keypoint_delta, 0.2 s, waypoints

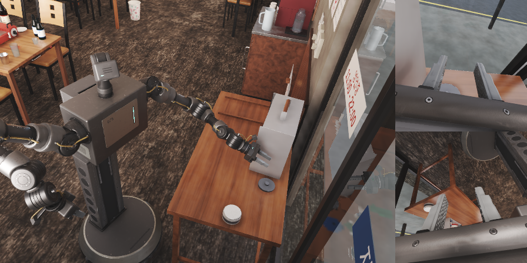R -379 1021 685, 25 90 37, -82 0 57, 46. L 459 1214 1168, 87 31 -39, -41 1 -91, 46. Base. Camera 1411, 4 66 75, 100 -7 0

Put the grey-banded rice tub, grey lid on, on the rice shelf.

R500500500499500499499501499 L504601507501500500501500500 B500500500
